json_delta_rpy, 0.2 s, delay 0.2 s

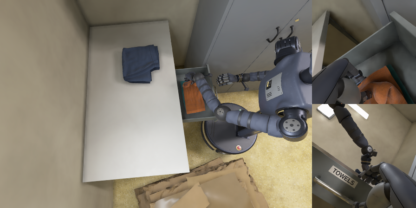R 287 -195 749, 81 30 -50, 47 18 87, 57, tips 15 11 125, 21 83 125, 4 83 126, -13 83 121, -28 85 109. L 511 -186 730, -2 13 -99, -42 90 13, 6, tips 14 -27 124, 21 -48 125, 4 -47 126, -13 -47 122, -28 -49 109. Base. Camera 639 502 2025, 8 -32 -94, -98 -19 -2

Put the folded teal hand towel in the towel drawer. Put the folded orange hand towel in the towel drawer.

{"right": {"grip": 0.59}, "left": {"position": {"x": 1.2, "y": -3.1, "z": -0.9}, "rotation": {"roll": -1.3, "pitch": -0.8, "yaw": 0.0}, "grip": 0.51, "thumb": {"thumb_x": -0.6, "thumb_y": 13.7, "thumb_z": 1.2}, "index": {"index_x": -1.7, "index_y": -12.9, "index_z": -1.9}, "middle": {"middle_x": 0.4, "middle_y": -12.6, "middle_z": -0.2}, "ring": {"ring_x": 0.2, "ring_y": -9.0, "ring_z": -0.7}, "little": {"little_x": 0.8, "little_y": -4.6, "little_z": -0.9}}}
